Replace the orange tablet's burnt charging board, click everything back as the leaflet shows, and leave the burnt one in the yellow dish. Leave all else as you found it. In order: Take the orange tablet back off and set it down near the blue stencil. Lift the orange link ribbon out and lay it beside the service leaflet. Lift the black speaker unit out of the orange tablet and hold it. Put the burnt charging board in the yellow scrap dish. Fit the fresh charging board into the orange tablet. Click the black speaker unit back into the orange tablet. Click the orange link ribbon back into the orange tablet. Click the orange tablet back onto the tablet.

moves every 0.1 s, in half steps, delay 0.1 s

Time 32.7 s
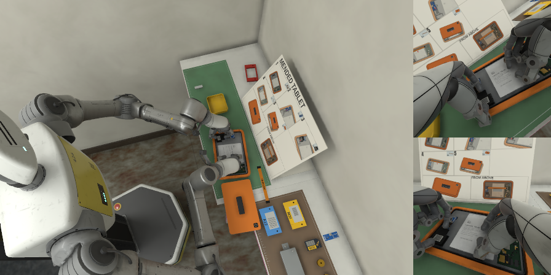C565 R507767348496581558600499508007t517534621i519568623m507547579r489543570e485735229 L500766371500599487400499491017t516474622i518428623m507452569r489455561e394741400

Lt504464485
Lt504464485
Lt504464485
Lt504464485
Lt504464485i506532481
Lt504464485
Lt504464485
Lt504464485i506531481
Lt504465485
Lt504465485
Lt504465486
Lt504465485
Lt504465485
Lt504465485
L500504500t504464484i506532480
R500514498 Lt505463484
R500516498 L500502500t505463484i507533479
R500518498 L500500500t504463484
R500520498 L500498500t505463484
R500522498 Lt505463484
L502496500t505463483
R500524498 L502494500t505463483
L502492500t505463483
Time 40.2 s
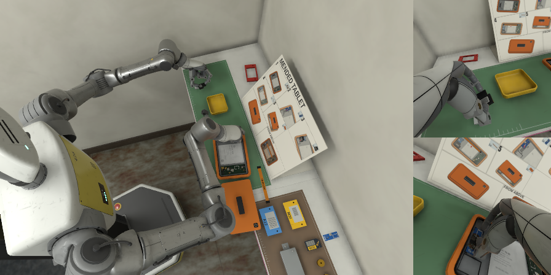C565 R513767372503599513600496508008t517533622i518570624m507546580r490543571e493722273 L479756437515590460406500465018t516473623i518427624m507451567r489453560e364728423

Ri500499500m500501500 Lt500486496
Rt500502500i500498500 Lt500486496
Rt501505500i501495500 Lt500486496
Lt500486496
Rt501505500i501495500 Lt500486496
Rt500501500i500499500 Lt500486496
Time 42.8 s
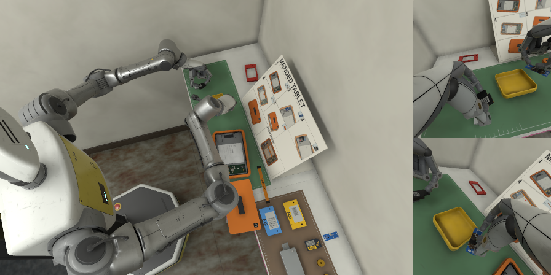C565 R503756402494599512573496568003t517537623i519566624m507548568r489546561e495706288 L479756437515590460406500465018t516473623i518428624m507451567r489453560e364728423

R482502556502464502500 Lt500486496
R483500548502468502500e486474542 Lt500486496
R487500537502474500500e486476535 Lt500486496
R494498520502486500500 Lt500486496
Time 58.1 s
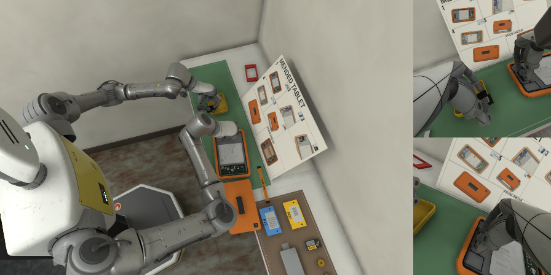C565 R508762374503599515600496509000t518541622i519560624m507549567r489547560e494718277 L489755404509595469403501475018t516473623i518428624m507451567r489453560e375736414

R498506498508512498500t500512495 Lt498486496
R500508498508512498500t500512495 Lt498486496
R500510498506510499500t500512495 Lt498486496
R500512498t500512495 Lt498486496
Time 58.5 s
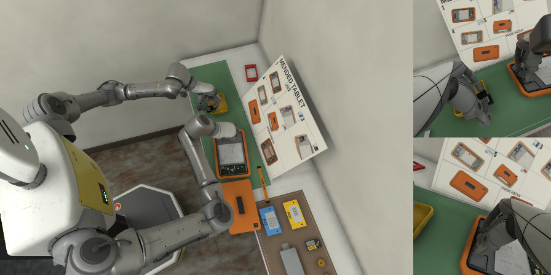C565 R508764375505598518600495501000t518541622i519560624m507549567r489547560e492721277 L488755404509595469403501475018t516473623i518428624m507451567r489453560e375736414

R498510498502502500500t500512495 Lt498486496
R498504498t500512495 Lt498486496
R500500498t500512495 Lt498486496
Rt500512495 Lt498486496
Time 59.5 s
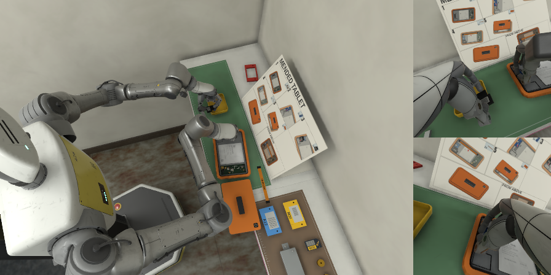C565 R508767375506598520600495499000t518541623i522559624m507549567r489547560e490722277 L488755404509595469403501475018t516473623i518428624m507451567r489453560e375736414

R501504494t500512495i499489494 Lt498486496
Rt500512495 Lt498486496
R501504496t501512495 Lt497486496
Rt501513495 Lt497486496
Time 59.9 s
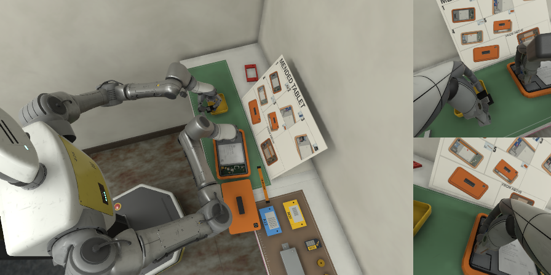C565 R508767375506598520600495499000t518540623i519559624m507549567r489547560e490723277 L488755404509595469403501475018t516473623i518428624m507451567r489453560e375736414

Rt501513495 Lt497486496
Rt501513495 Lt497486495
Rt500507498i501494497 Lt497486495
Rt500500499i500499500 Lt497486495
R500502498t500499500i500501500 Lt497486496
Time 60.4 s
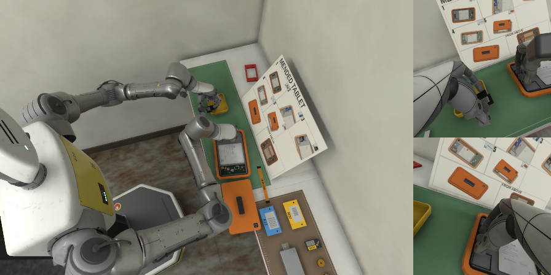C565 R509767375506598520600495499000t518541623i519559624m507549567r489547560e490723277 L488755404509595469403501475018t516473622i518428624m507451567r489453560e375736414

Lt497486496
R498500498t500499500i500502500 Lt497486496
R498498498t500498500i500503500 Lt497486496
R499490496t499494500i499507500m500500501r500500501 Lt497486496
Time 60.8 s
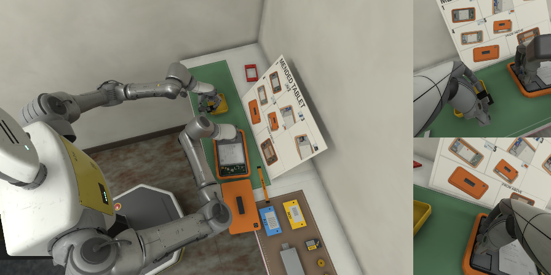C565 R509767375506598520600495499000t518540622i519560624m507549567r489547560e490723277 L489755404509595469403501475018t516473622i518428624m507451567r489453560e375736414

R502478491498498500500t498490500i498509500m500499506r500498505e512486498 Lt497486496
R508472480496496501500t499494500i499506500m500498508e520480488 Lt497486496
R514474467494492501500t500498500m500498508r500499506 Lt497486496
R519478462492490502500m499500506r500499506 Lt497486496
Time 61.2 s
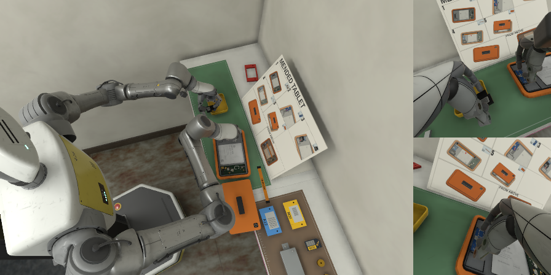C565 R510763372505598518600495501010t517531622i518569624m507547574r489545565e492721275 L488755404509595469403501475018t516473623i518428624m507451567r489453560e375736414

R517484464492490502500m499500505r500499505 Lt497486496
R512488475496492499500t500501500m500500502r500499504 Lt497486496
R504494489498496500500m500500502 Lt497486496
Lt497486496
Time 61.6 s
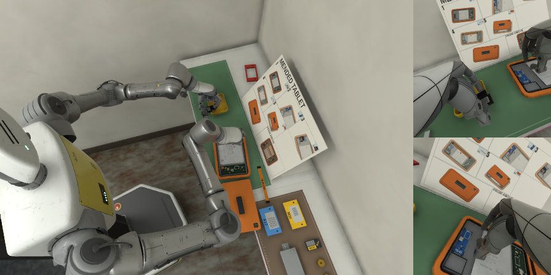C565 R513760366504599514600495508009t517533622i518569624m507547579r489544571e497718269 L489755404509595469403501475018t516473623i518428624m507451567r489453560e375736414

Lt497486496
Lt497486495
R508494480 L506500480504504499500t497486495
R523488451500498500500e519492453 L517502450508508500500t497486496
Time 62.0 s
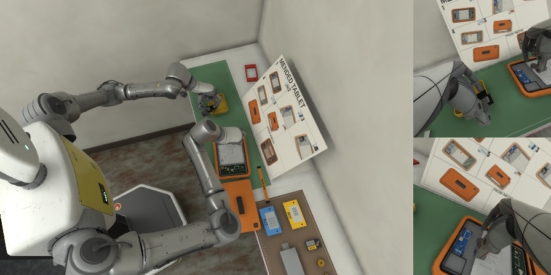C565 R513760366503599514600496508009t517533622i518569624m507547580r489544571e497718269 L488755404509595469403501475018t516473623i518428624m507451567r489453560e375736414

R538484425e526486426 L525504420513512504500t497486496
R548482409500496502500e525482410 L530504404515514503500t497486496
R549482405500496502500e520480404 L532506400517514503500t497486496
R549484405500496500500e516478403 L532508402517514503500t497486496
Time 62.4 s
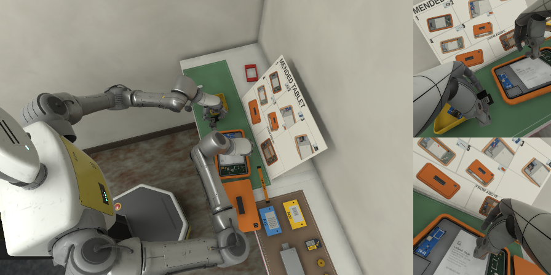C565 R521757352503599514599496509009t517533622i518569624m507547580r489544571e501716254 L494757390505597476401501483018t516473622i518428624m507451567r489453560e383738410

R549494405498496500500e510478402 L526512415513514502500t497486496
R549506405498496502500e502480404 L517522440508510500500t497486496
R549514407500496502500e496480407 L508524466506506501500t497486496
R549518407500496500500e491480410 L502512487502502500500t497486496
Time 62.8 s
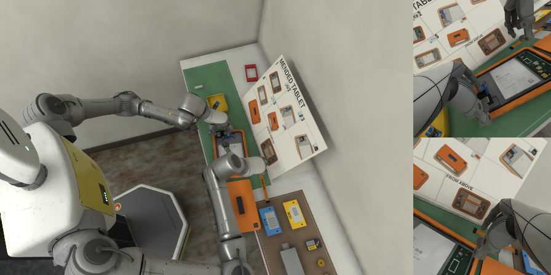C565 R533757330501599514599497513009t517533622i518569624m507547580r489544571e504711233 L500761372501599486400500493018t516473623i518428624m507451567r489453560e393740403

R545518416e489482423 L500500498t497486496
R537516428500498500500 L498498500t497486496
R525510450 Lt497486496
R510504478 Lt497486495
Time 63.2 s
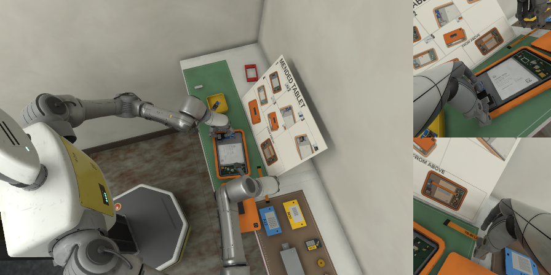C565 R543761312501599513599497515009t517533622i518569624m507547580r489544571e502707215 L500762371501599486400501493018t516473623i518428624m507451567r489453560e394741402

Lt497486495
Lt497486496
Lt497486496
Lt497486496
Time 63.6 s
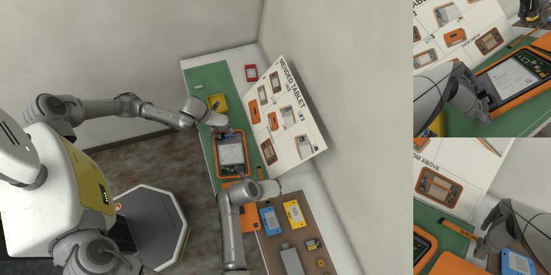C565 R543761311501599513599497515009t517533622i518569624m507547580r489544571e501706212 L500762371501599486400501493018t516473622i518428624m507451567r489453560e394741402

Lt497486496
R496498503 L496498503t497486496
Lt497486496
R496498503 Lt497486496
Lt497486496
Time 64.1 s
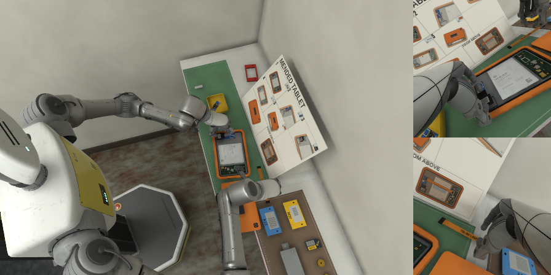C565 R543761312501599514599497515009t517533622i518569624m507547580r489544571e501707213 L500762371501599486400501493018t516473623i518428624m507451567r489453560e394741402

Lt497486496
L498500500t497486496
L498508498t497486496
L498516498498498500500t497486495
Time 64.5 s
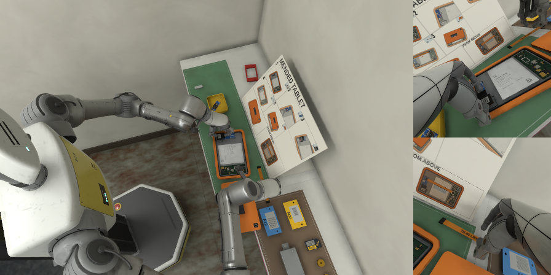C565 R543761312501599513599497515009t517533622i518569624m507547580r489544571e501707213 L500762371502599486400501493018t516473623i518428624m507451567r489453560e394741402

L498514498t497486495
L498510500t497486496
L498508500t497486496
L498506498t497486496
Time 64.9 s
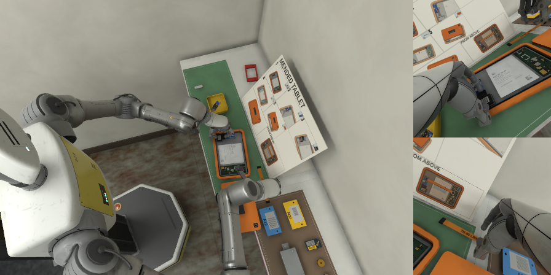C565 R543761312501599513599497515009t517533622i518569624m507547580r489544571e501707213 L500765371501599485400500492018t516473622i518428624m507451567r489453560e393742401

L498504498t497486496
Lt497486496
Lt497486496
Lt497486496
Lt498489497i502511496
L498502500t499496499i500504499
L498500500t500501500i500499500
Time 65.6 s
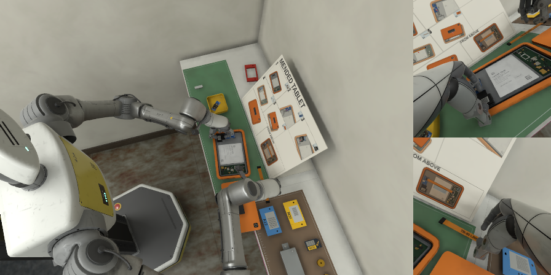C565 R543761312501599513599497515009t517533622i518569624m507547580r489544571e501707213 L500766371501599486400500492018t516473622i518428624m507451567r489453560e393742401

hold
L496498501t500501500i500498500
L496494499t500502500
L498492498i500498500m500500501r500501501
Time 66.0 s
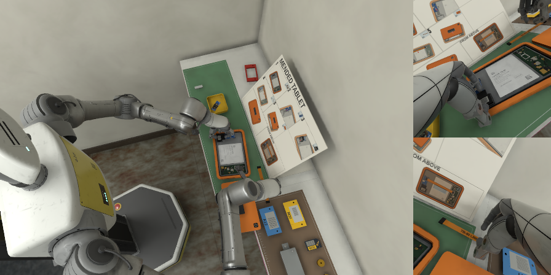C565 R543762312501599513599497515009t517533622i518569624m507547580r489544571e501707213 L500766371501599485400500492019t516474622i518427624m507451567r489453560e393742401

L498492500t500500501i499498500m500501506r500502505
L498492500t500499500r500501506
Lm500502508r500501506
Lm500501507r500501505
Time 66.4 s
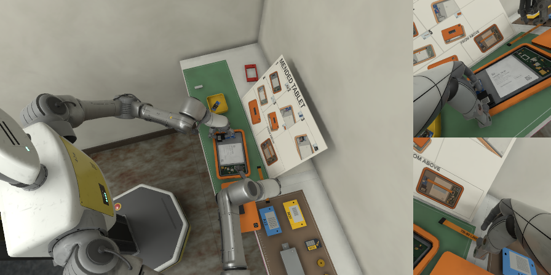C565 R543761312501599513599497515009t517533622i518569624m507547580r489544571e501707213 L500765371501599486400500492021t515475622i518424624m507452570r489455563e393742401

Lr500502505
L498498500m500500504
Lt500498500i500502500
L496498501t501495500i501506500
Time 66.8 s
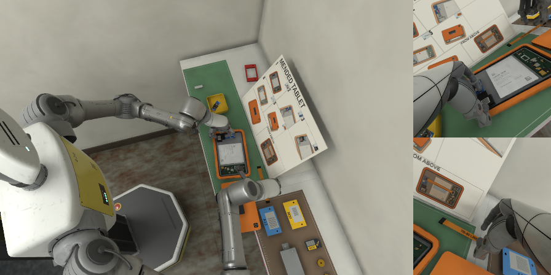C565 R543761312501599513599497515009t517533622i518569624m507547580r489544571e501707213 L500765371501599485400500492020t516474622i517424624m507453578r489456570e393742401

L494498501502500500500t501492500i501509500
L494500499t501495500i501505500
L494500499t501495500i501506500
Lt500499500i500502499
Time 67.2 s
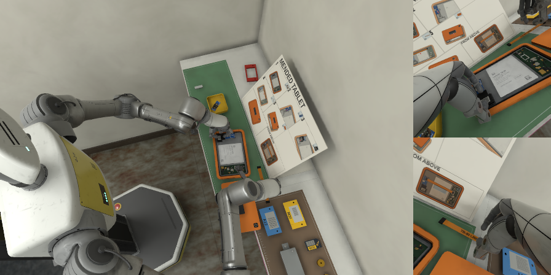C565 R543761312501599513599497515009t517533622i518569624m507547580r489544571e501707213 L499765371501599486400500492009t517468622i518431624m507453580r489457571e393742401

L496500501m500500499r500500499
L496504499500500502500t500498500i500501500m500500501r500499500
L496508499t500499500i500501500m500500499
L498508500r500500499
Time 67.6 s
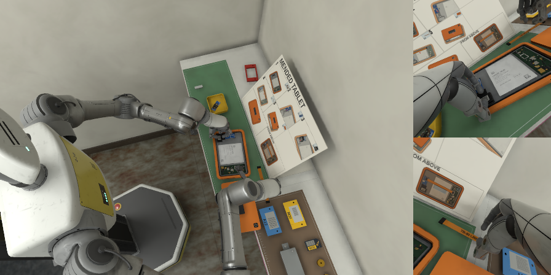C565 R543761312501599513599497515009t517533622i518569624m507547580r489544571e501707213 L499765371501599486400500492007t517466622i518433623m507453580r489457571e392742401

L498512500m500499500r500501500
L496514501t500499500
L496518501m500500499r500500499
L496520501
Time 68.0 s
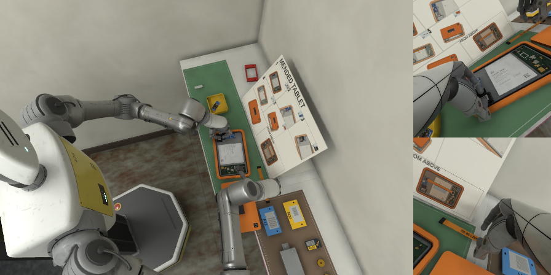C565 R543761312501599514599497515009t517533622i518569624m507547580r489544571e501707213 L499766371501599487400500492006t517465621i519434623m507453580r489457571e392742401

hold
L496510501
L496504501
L496502501
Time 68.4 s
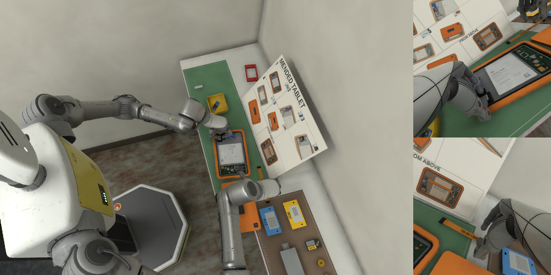C565 R543761312501599514599497515009t517533622i518569624m507547580r489544571e501707213 L499766371501599486400500492006t517465621i519434622m507453578r489457569e392742401

hold
hold
hold
R496506511
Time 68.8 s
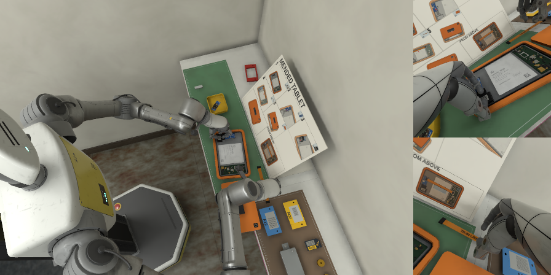C565 R543761312501599514599497515009t517533622i518569624m507547580r489544571e501707213 L499766371501599486400500492005t517465622i519434623m507453578r489457569e392742401

R494514524 Lt499502501i499498501
R495518525 L496502501t499506501i499493501m500500501r500500501
R494518522500500502500 L496500501t499509501i499490501m500500502r500500502
R496518511 Lt498510500
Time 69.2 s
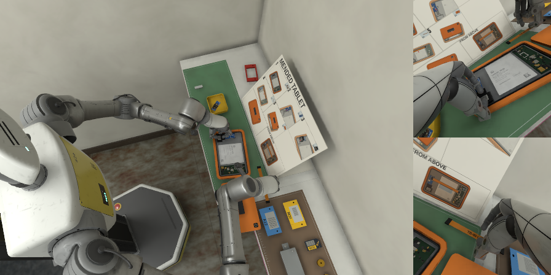C565 R542765316500599513599497515009t517533622i518569624m507547580r489544571e501709217 L499766371501599486400500492008t517466622i518432623m507453579r489457570e392742401

R497516505 L496494503t499509500i499492501
R498512500 L491472516t500503500i499493501
R498506500 L486450531i499497500
R498502500 L479450549t500499500i500501500
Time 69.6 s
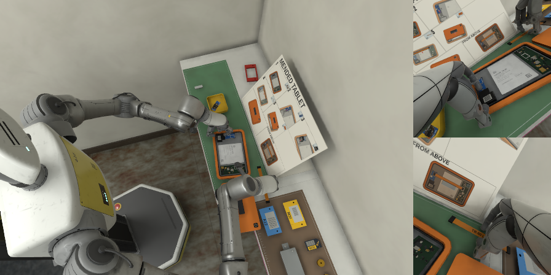C565 R542768317500599514599498515009t517533622i518569624m507547580r489544571e500711218 L498764372501599486400499492021t515476622i517423624m507453580r489457571e392741402

L476464554
L483482536i500502500
L492492512
L498498500
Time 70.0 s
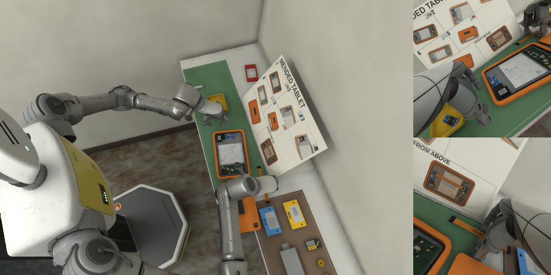C565 R542768317500599514599498515008t517533622i518569624m507547580r489544571e500712218 L494756382501599486400500492020t516475622i517424624m507453580r489457571e389737409

hold
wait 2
Rt500503500i500497500
Rt501505500i501495500
hold
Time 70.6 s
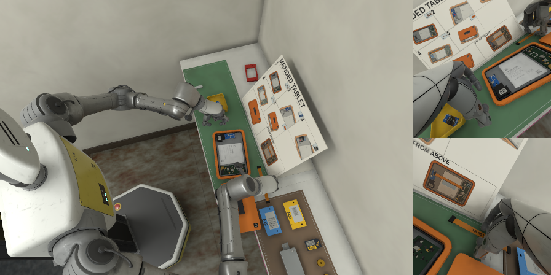C565 R542768317500599514599498515008t517533622i518568624m507547580r489544571e500712218 L494756382500599486400499492020t516475622i517424624m507453580r489457571e389737409

Rt501505500i501495500
Rt501505500i500495500
Rt501505500
Rt500501499i500499499
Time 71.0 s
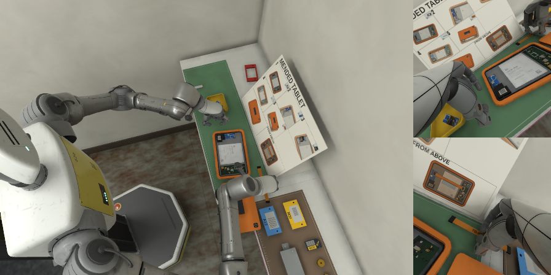C565 R542768317500599514599498515000t518539623i519562624m507547580r489544571e500712218 L494756382500599486400499492020t516475622i517424624m507453580r489457571e389737409

R498500498t500504498i500496498m500500498r500500498
Rt500504498i501495497m500500496r500500497
Rt500504499r500500497
Rt500504499m500500497r500500497
Rt500504499m500500497r500500497
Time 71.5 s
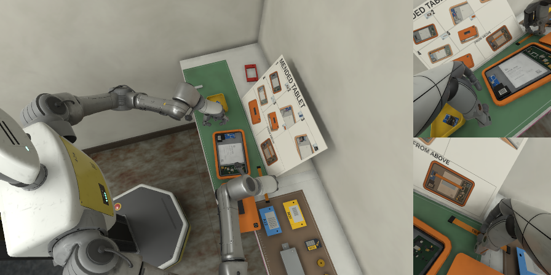C565 R542768317500599514599498515000t518541622i519561623m507547576r489544569e500712218 L494756382500599486400499492020t516475622i517424624m507453580r489457571e389737409

Rt500504499m500500497r500500497
R498482500m500500497r500500497 L493496503500500492500t500502500i500498500
R496452503m500500497r500501497e515472503 L480492514502502481500
R482438522 L468488525505504473500
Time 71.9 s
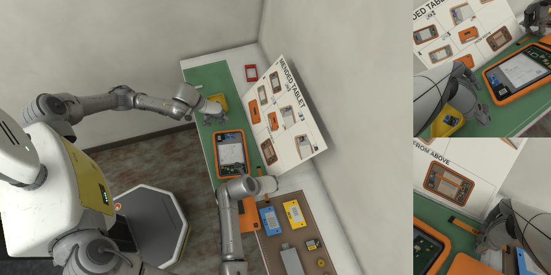C565 R542767317500599514599498515000t518541622i519561623m507547573r489544565e500711218 L494756382503599487400502492020t516475622i517424624m507453580r489457571e387738409

R459448551498502498500m500501498r500501498 L463484530506504466500
R442468570498504500500 L461486530505506464500
R440478579498504500500e510516584 L463488530505506464500
R440488579500504500500e505518589 L463488530505506464500
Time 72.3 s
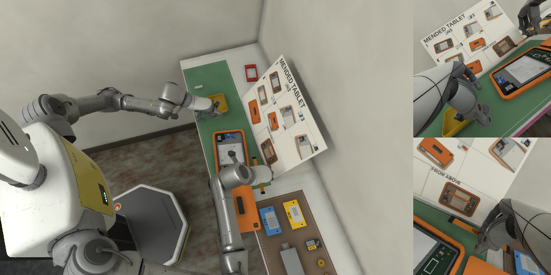C565 R537757324500599513599498514000t518541622i519561623m507548570r489545563e503710226 L488753387522597490402521495023t515476622i517422624m507453580r489457571e370741409

R440498579500504500500e497522590 L463486530505506462500
R438506577500504500500e491524591 L463486530505506462500
R438512577500504500500e485524591 L463488530505506462500
R447520565500504500500e482524577 L467490527506504466500
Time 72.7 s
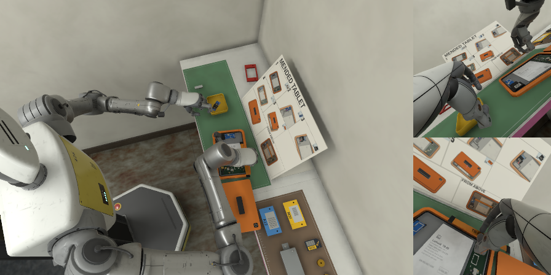C565 R524756341500599513599498511000t518541622i519561623m507548570r489545562e503714245 L482750394546588492411546501023t515476622i517422624m507453580r489457571e351743407

R464530544 L472492522504504471500
R480526522 L480494514502502479500
R493512507500500500500 L491496506
hold
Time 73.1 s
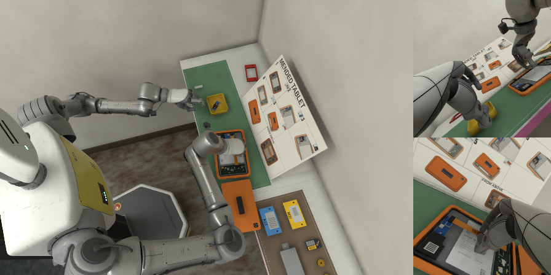C565 R514762354501599512600498508000t518541622i519561623m507548570r489545562e499719257 L476747400566575494425566506023t515476622i517422624m507453580r489457571e338742404

hold
hold
hold
hold
R501500494 L501498496
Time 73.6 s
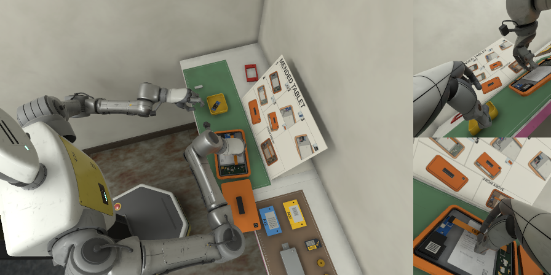C565 R514762354501599512600498508000t518541622i519561623m507548570r489545562e499719257 L475747400567574494426567506023t515476622i517422624m507453580r489457571e338742404

hold
R499498496 L501498496
L499498496
hold
hold
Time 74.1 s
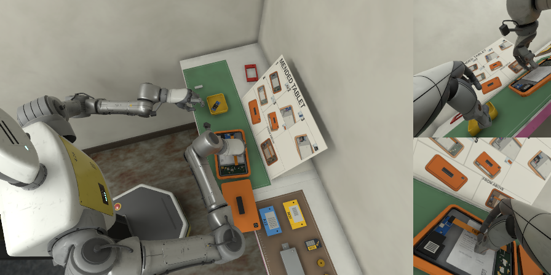C565 R514762353501599512600498508000t518541622i519561623m507548570r489545562e499719257 L476747399566574494426567506023t515476622i517422624m507453580r489457571e338742404

R500504500500502502500
R502510502501504504500
R502512502
R500510498
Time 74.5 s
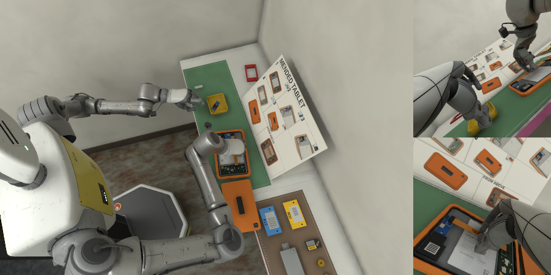C565 R514764354499599512600500507000t518541622i519561623m507548570r489545562e499719257 L476747399566574494426567506023t515476622i517422624m507453580r489457571e338742403

R497508496
R500508498
R500508498
R500506498
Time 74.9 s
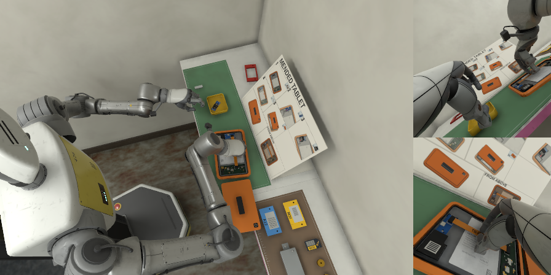C565 R514766354499599512600500507000t518541622i519561623m507548570r489545562e498720257 L476747399567574494426567506023t515476622i517422624m507453580r489457571e338742403

R500506498
R500508498
R500510498
R500512498
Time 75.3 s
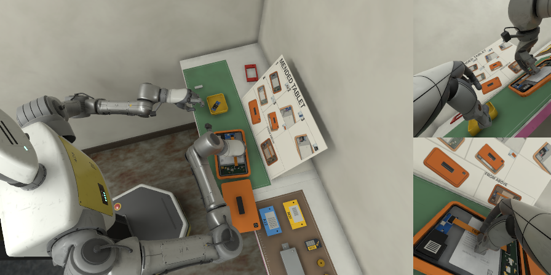C565 R514767354500599513600500507000t518541621i519561622m507548570r489545562e498721257 L476747399567574494426567506023t515476622i517422624m507453580r489457571e338742403

R499514496
hold
R500508498
R500502498
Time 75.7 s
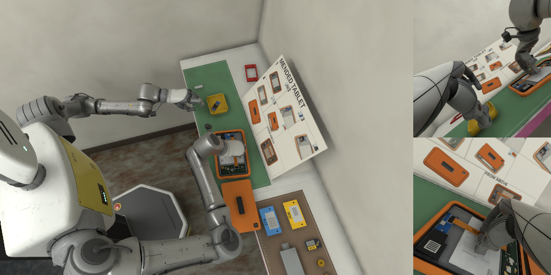C565 R514767354500599513600500507000t518541621i519561622m507548570r489545562e497721257 L476747399567574494426567506023t515476622i517422624m507453580r489457571e338742404

hold
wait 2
Rt500503500i500498500
R499502494t499496500i499504500m500500502r500499504
Rt498489501i498511501m500499507r500498507
